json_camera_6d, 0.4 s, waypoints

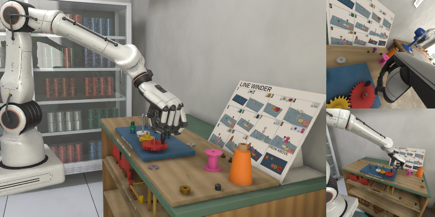R 12 95 1001, -1 98 21, 89 10 -44, 1, tips 25 51 154, 26 83 156, 9 64 89, -14 61 79, -31 59 73. Base. Camera 389, 2 -98 -20
{"arm": {"position": [0.012, 0.095, 1.001], "rotation": [0.449, -0.178, 0.876, 0.893, 0.102, -0.437], "gripper": 0.001, "thumb": [0.025, 0.051, 0.154], "index": [0.026, 0.083, 0.156], "middle": [0.009, 0.064, 0.089], "ring": [-0.014, 0.061, 0.079], "little": [-0.031, 0.059, 0.073]}, "base": [0.000, 0.000, 0.000]}

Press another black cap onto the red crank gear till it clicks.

{"arm": {"position": [-0.026, 0.080, 1.035], "rotation": [0.751, -0.117, 0.650, 0.660, 0.165, -0.733], "gripper": 0.000, "thumb": [0.026, 0.057, 0.153], "index": [0.027, 0.079, 0.154], "middle": [0.009, 0.064, 0.090], "ring": [-0.015, 0.062, 0.079], "little": [-0.030, 0.059, 0.073]}, "base": [0.000, 0.000, 0.000]}
